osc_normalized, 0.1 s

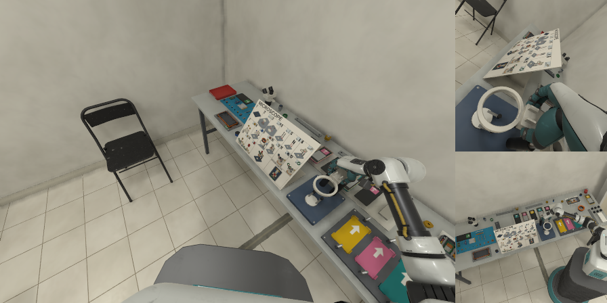R 480 -407 194, 6 -6 -100, 84 54 2, 37, tips 13 21 124, 23 72 125, 6 73 125, -10 43 56, -22 42 51. Base. Camera 69 3 783, 65 7 -76, 10 -99 0

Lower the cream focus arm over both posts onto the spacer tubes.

[0.001, -0.003, -0.012, 0.000, 0.000, 0.000, 0.54, 0.000, 0.000, 0.000, 0.000, 0.000, 0.000, 0.000, 0.000, 0.000, 0.000, 0.000, 0.000, 0.000, 0.000, 0.000, 0.000, 0.000, 0.000]
